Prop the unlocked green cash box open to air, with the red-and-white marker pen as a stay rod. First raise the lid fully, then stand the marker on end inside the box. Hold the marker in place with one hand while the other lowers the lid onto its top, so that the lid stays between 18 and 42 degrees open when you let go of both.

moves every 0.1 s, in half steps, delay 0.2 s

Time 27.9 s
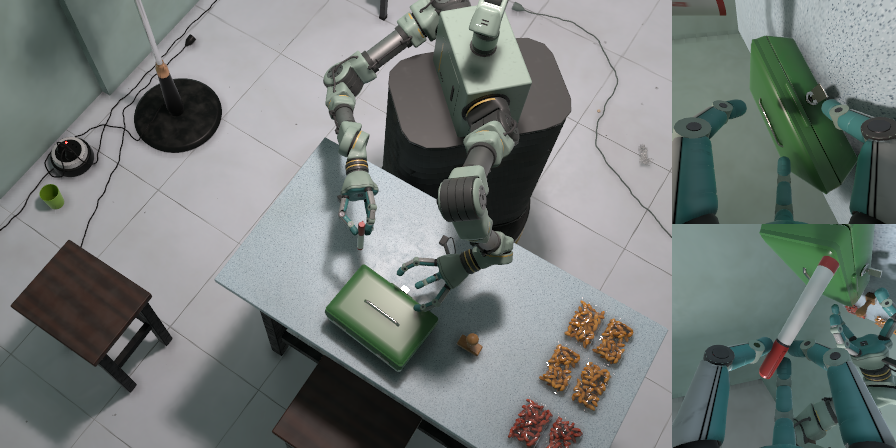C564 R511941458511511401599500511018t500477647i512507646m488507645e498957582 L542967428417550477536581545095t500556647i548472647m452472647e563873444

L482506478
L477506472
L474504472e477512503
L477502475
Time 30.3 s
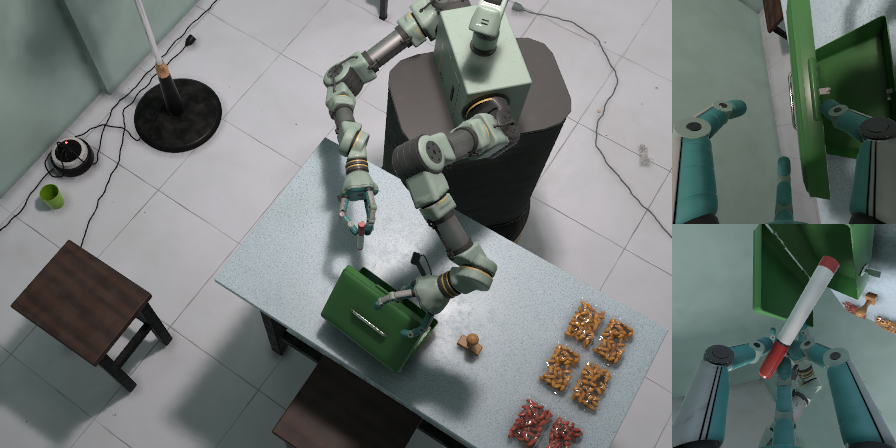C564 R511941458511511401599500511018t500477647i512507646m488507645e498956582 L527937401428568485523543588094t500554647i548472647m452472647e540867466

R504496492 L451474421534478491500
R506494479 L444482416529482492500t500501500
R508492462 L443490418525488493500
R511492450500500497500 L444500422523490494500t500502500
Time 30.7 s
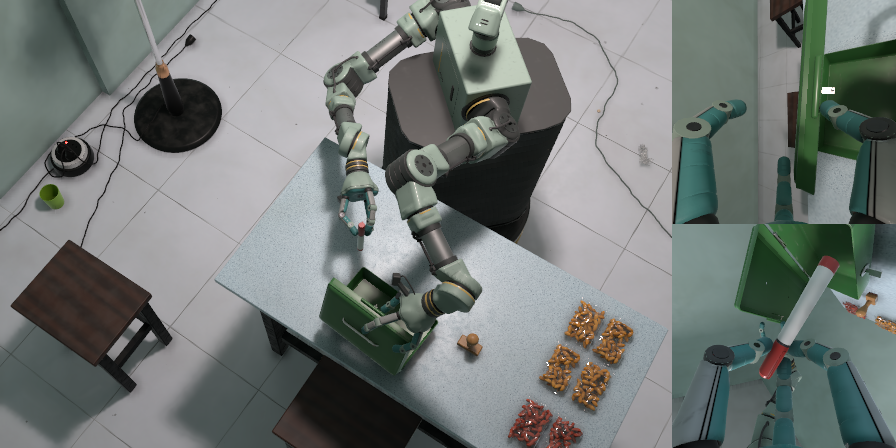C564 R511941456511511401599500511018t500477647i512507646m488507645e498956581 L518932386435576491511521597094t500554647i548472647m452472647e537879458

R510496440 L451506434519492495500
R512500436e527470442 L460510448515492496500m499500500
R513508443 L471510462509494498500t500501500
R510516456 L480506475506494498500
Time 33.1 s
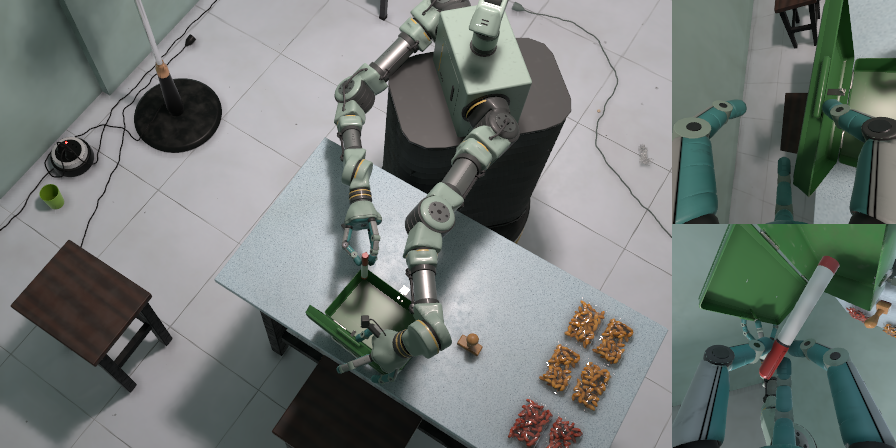C564 R513950440511512401599499511018t500477647i512507646m488507645e506954568 L506935371440580499505505600096t500556647i548472647m451472647e547895442

R503560503e508518501
R503556503e507514499 Lt500498500
R503546503e506510501
R503536503e504506499
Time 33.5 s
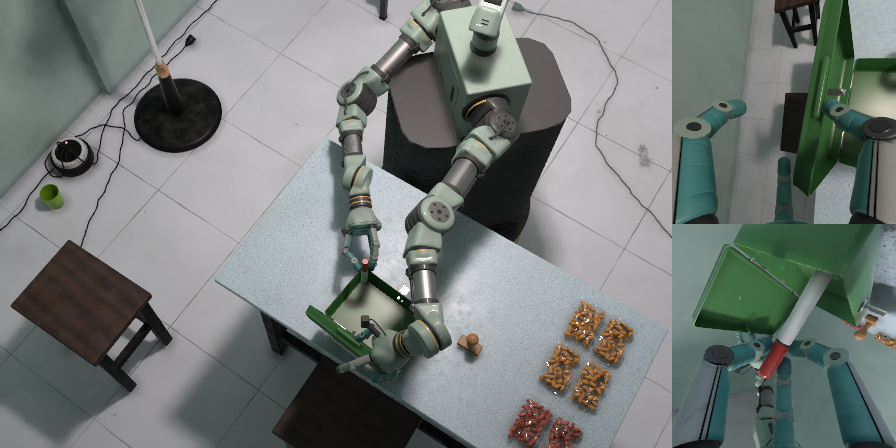C564 R513959440511514402599499511018t500477647i512507646m488507645e507957568 L506935371440580499505505600096t500556647i548472647m451472647e547895442

R504524505e503502497 Lt500498500
R504514505e502500499
Re500498497
hold
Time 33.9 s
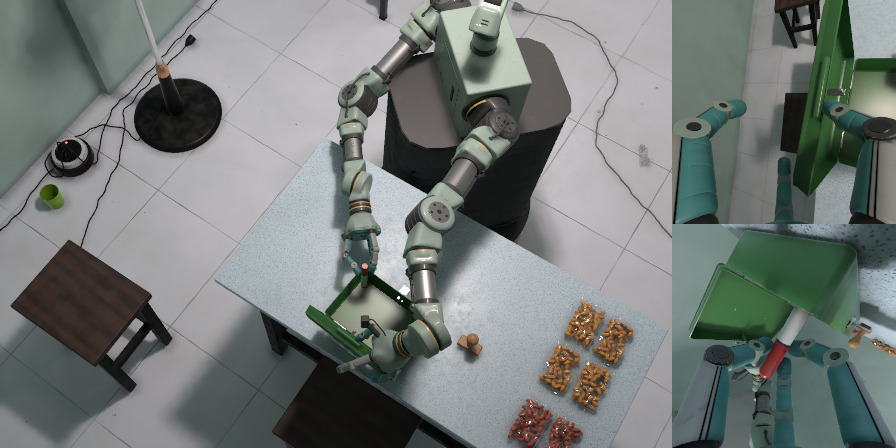C564 R513966440511514402599499511018t500477647i512507646m488507645e508959569 L506935371440580499505505600096t500556646i548472647m451472647e547895442

hold
hold
L507494512498502501500
L513490523494504502500
L522486536493504504500
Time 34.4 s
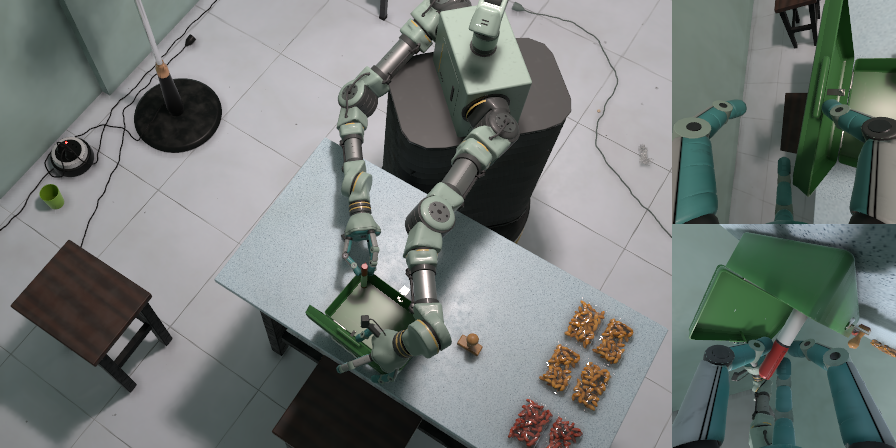C564 R513966440511513402599499511018t500477647i512507645m488507646e508959569 L507935371440580499505505600095t500556646i548472647m451472647e547895442

R504498505 L530482546488506505500t500501500
L540482558485506504500m500501500e460446556
L549484569484508506500m500502500
L557492580479508506500t500501500
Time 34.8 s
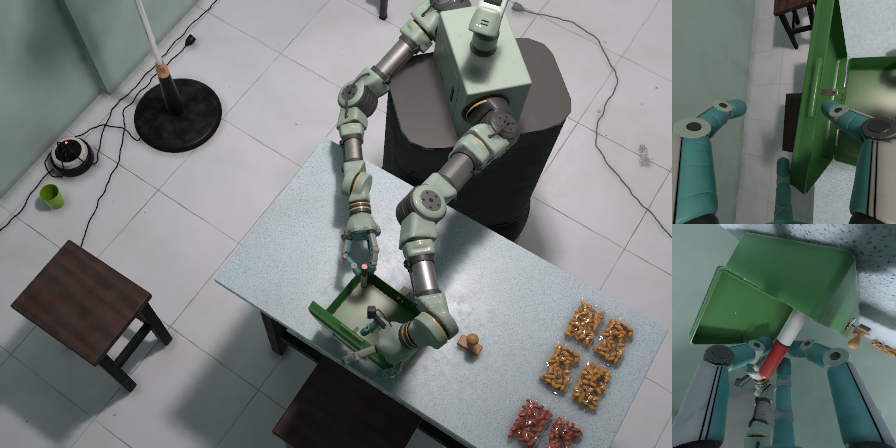C564 R513966440511513402599499511018t500477647i512507645m488507646e508959569 L511933377437578496508512599096t500555647i548472647m451470647e541888449

L561502587475508507500
L559512588471514508500m500503500
L555520587469520510500
L550528583468526508500m501502500
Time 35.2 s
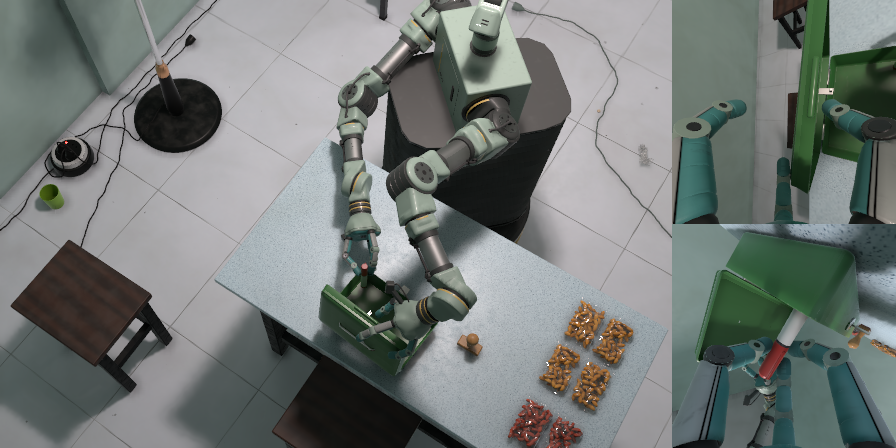C564 R513966440511513402599499511018t500477647i512507645m488507646e508959569 L519932387434574489511523597096t500556647i548472647m451471647e537879458

L545534577468526508500m501500500
L540538571468526508500
L536538563468524508500m500499500
L532538554471520508500e532476489
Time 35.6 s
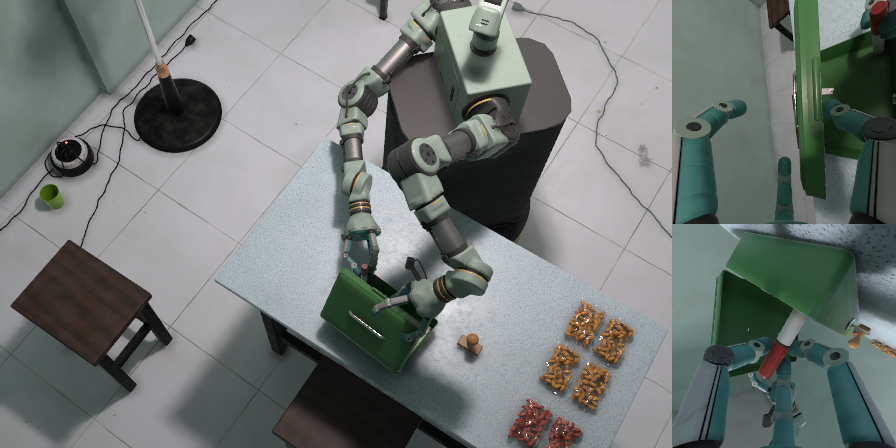C564 R513966440511513402599499511018t500477647i512507645m488507646e508959569 L526937400428568485521542588096t500556646i548472647m452473646e537870466

L525536547474518506500e531484485
L519530536480514504500
L513524528484510503500t500498500
L509518521488508502500
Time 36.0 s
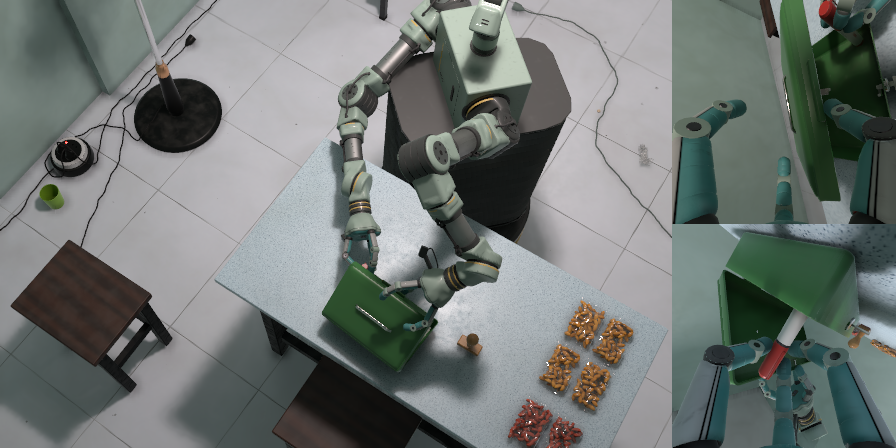C564 R513966440511513402599499511018t500477647i512507645m488507646e508959569 L531943409423562483528556578096t500557646i548472647m452472647e542865465

L508512516490506503500
L507510512493504504500
L507510512494504502500t500497500
L506510511494504502500
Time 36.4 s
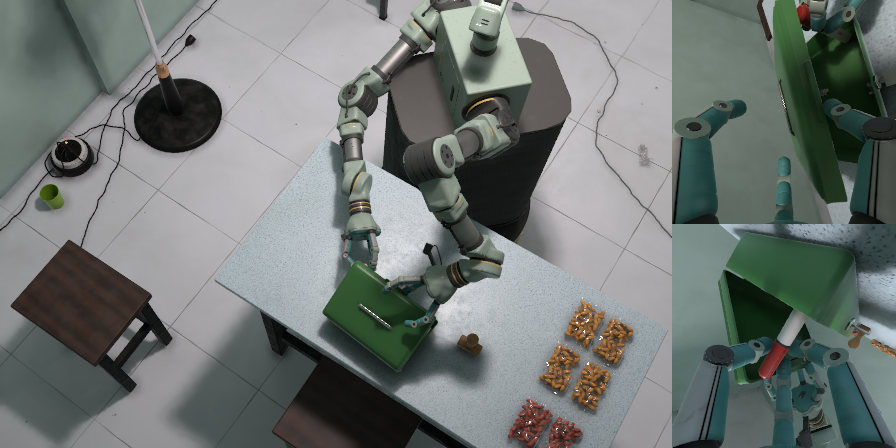C564 R513966440511513402599499511018t500477647i512507645m488507646e508959569 L533947412422559482531563571096t500557646i548472647m452472647e546865463

L506510511493504501500
L505506509t500501500
hold
hold
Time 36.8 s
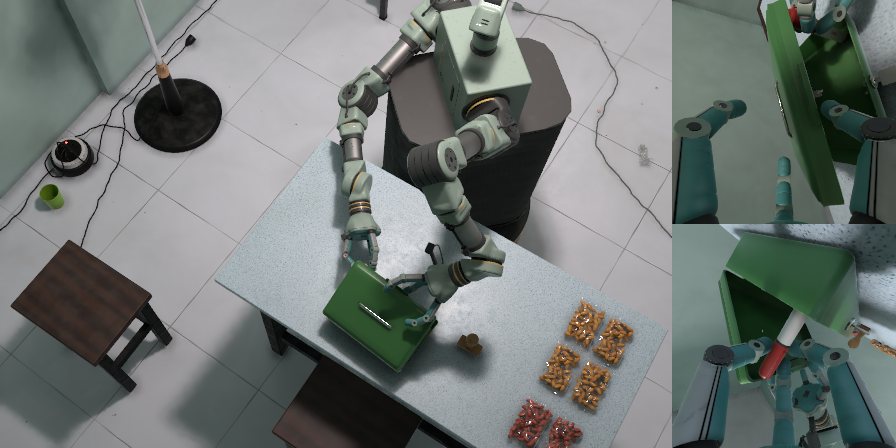C564 R513966440511513402599499511018t500477647i512507645m488507646e508959569 L534949413421558481532566568094t500555646i548472647m452472647e547865461

hold
hold
hold
L501498502
L503498500
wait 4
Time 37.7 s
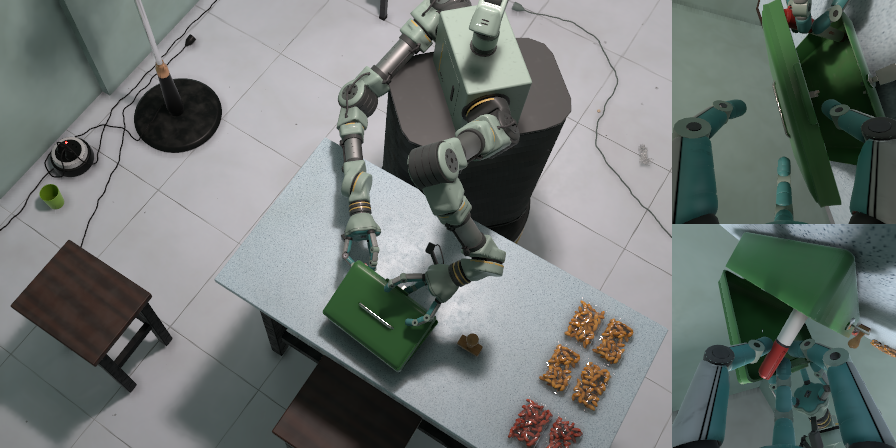C564 R513966440511513402599499511018t500477647i512507646m488507646e508959569 L534949413421558481532566568095t500556646i548472647m452472647e547865461

Rt500503499i500498500m501499500
Rt500500499i499500500m501500500
Rt500498500i501501500m499501500
Rt500497500i503501500m497501500
Rt500496500i505502500m496502500
Rt500495500i510505500m491505500
Rt500498500i509505501m491505501
Rt500501500i507504501
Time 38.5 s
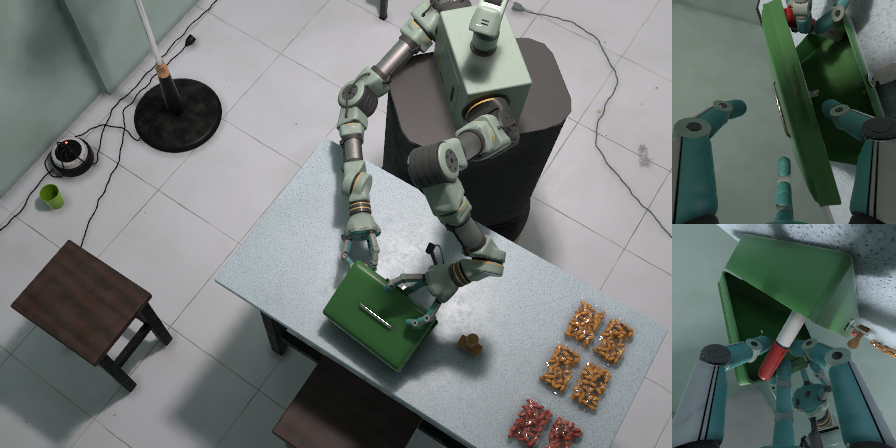C564 R513967440511514402599499511024t500473647i514508645m486508646e508959569 L534949413421558481532566568095t500556646i548472647m452472647e547865461

hold
hold
L503494503
L506492508
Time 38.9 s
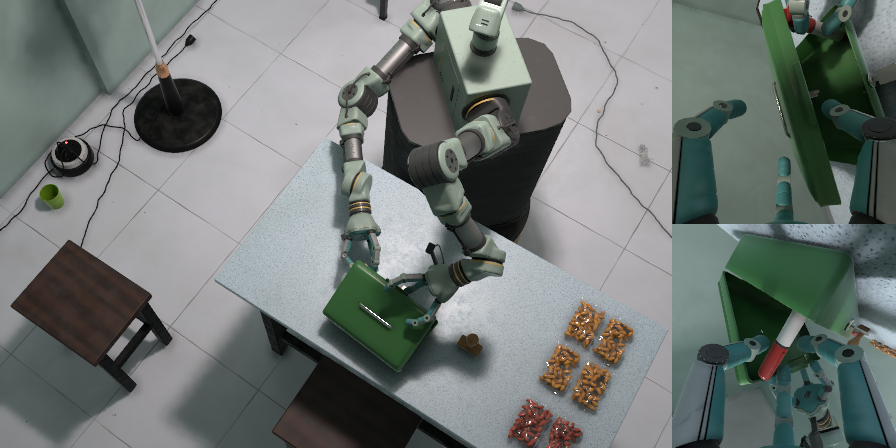C564 R513966440511514402599499511038t500472646i523513646m477513647e508959569 L534949413421558481532566568095t500556646i548472647m452472647e547865461

L513484515
L519478526
L526466535
L534458545
R504496507 L539446548
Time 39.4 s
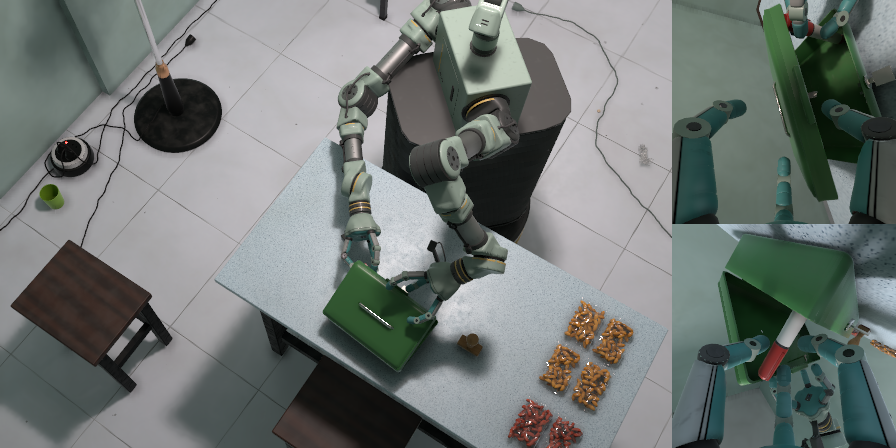C564 R513966440511514402599499511038t500473646i523513646m477513647e508959569 L536947416421558481532566568095t500556646i548472647m452472647e549862463

R502494512 L541442550
R502494522 L539436551e534446547
R499492534 L538434549e535446552
R499486552t500492500i508504500m492505500 L534434545
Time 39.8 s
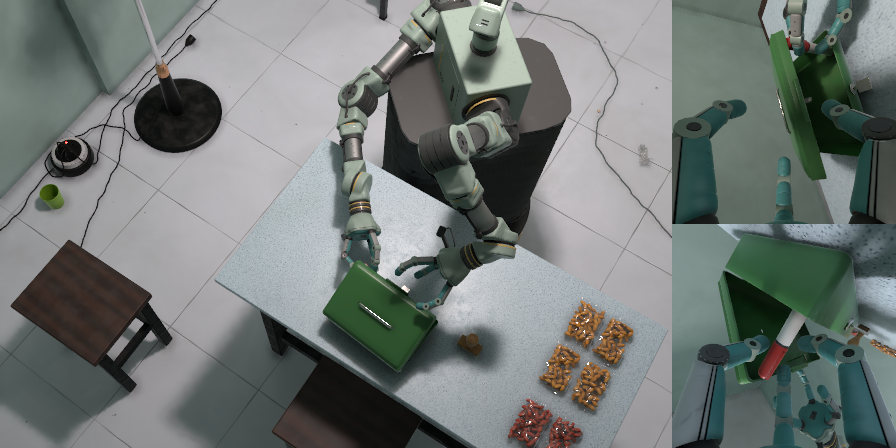C564 R513966440511514402599499511038t500473646i523513646m477513647e508959569 L541941422421558481532566568095t500556646i548472647m452472647e553855467

R495480569t500483500i515509500m485509500 L530440537
R495470582t500484500i515509500m485509500 L523450531
R491460587e469522572 L518462522
R493446586m496502500e465506570 L511474514
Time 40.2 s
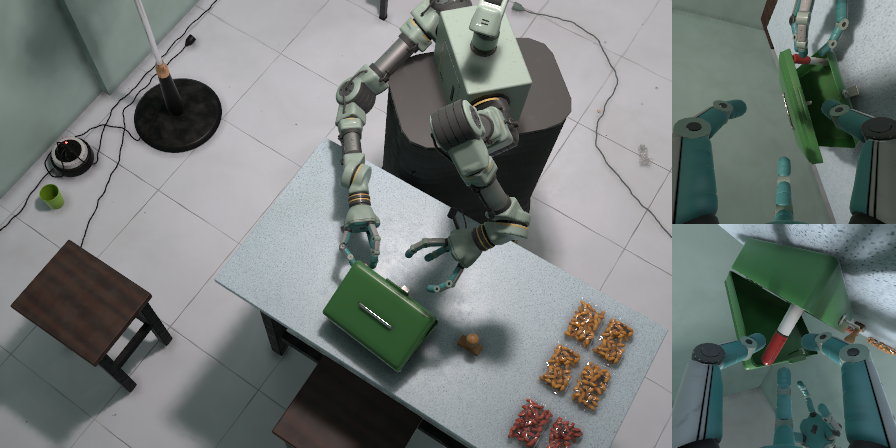C564 R512965447511514402599499511054t500464647i530517646m470517647e506964575 L547930429421558481532566568095t500556646i548472647m452472647e559847476

R493432580e463490562 L508486509
R496424568e464480548 L504492505
R496426552e470474533
R499436537e475474520
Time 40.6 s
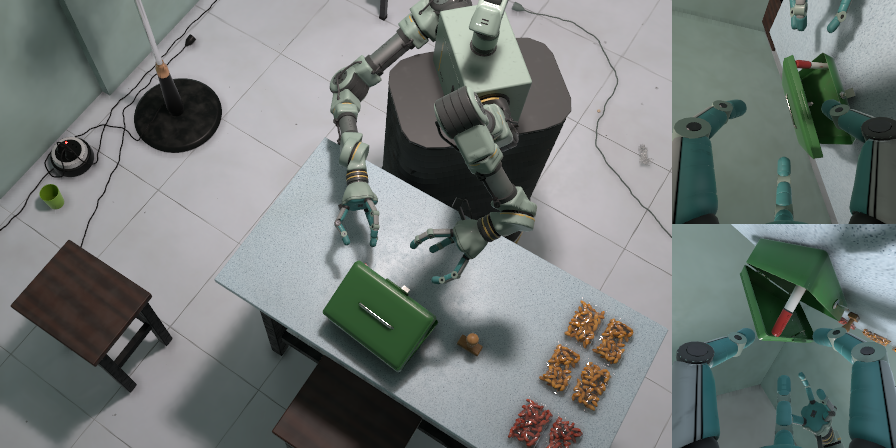C564 R511958461511514402599499511075t500455647i539523646m461522647e501967587 L549926432421558481532566568095t500556646i548472647m452472647e560844480

R499448524e482474510
R501464514e488482505
Re493488501
hold
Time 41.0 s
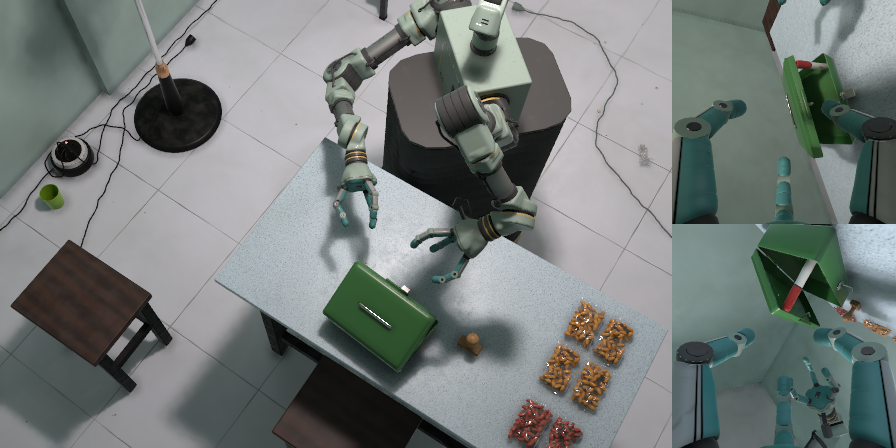C564 R510946468511514402599499511075t500455647i539523646m461522647e496962592 L549926432421558481532566568095t500556646i548472647m452472647e561843480

hold
R503496503
hold
hold
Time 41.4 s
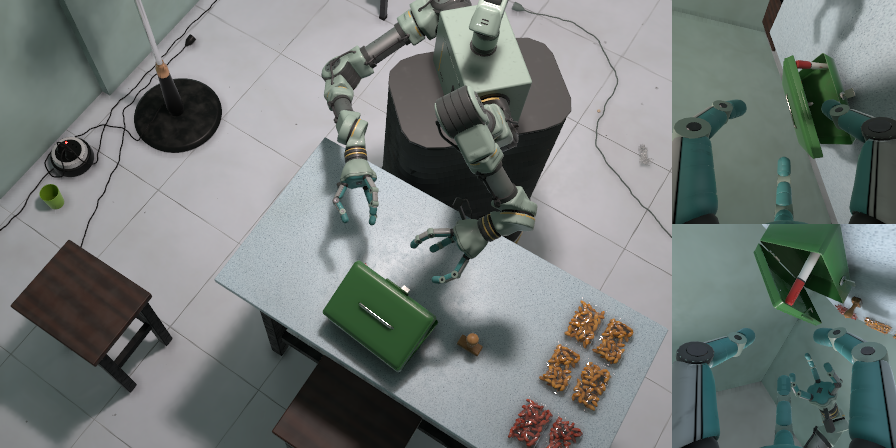C564 R510945468511514402599499511075t500455647i539523646m461522647e496962592 L549926432421558481532566568095t500556646i548472647m452472647e561844481

hold
hold
hold
hold
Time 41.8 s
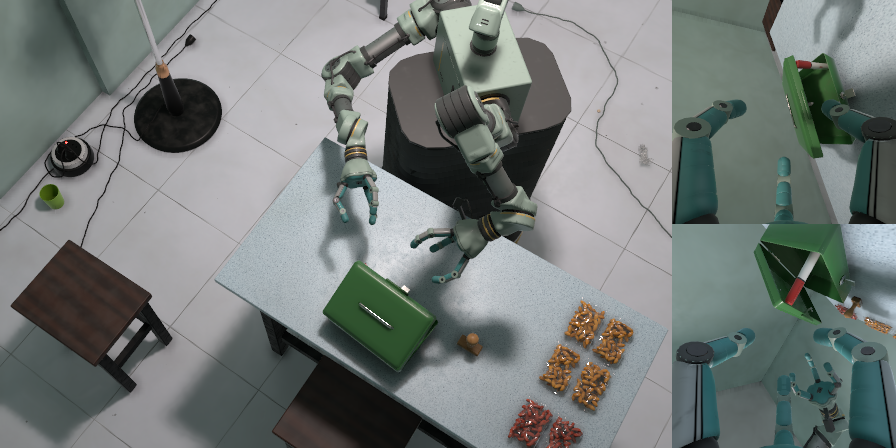C564 R510945469511514402599499511075t500455647i539523646m461522647e496962592 L549926432421558481532566568095t500556646i548472647m452472647e561844481

hold
hold
hold
hold
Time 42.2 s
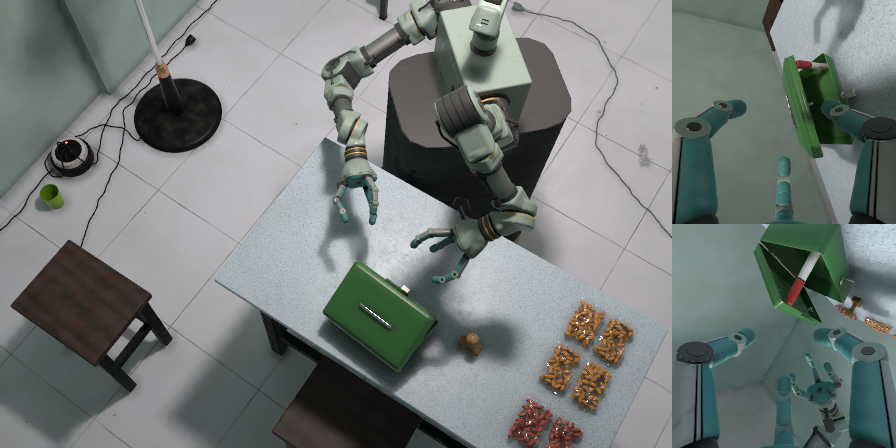C564 R510945469511514402599499511075t500455647i539523646m461522647e496962592 L549926432421558481532566568095t500556646i548472647m452472647e561844481

done
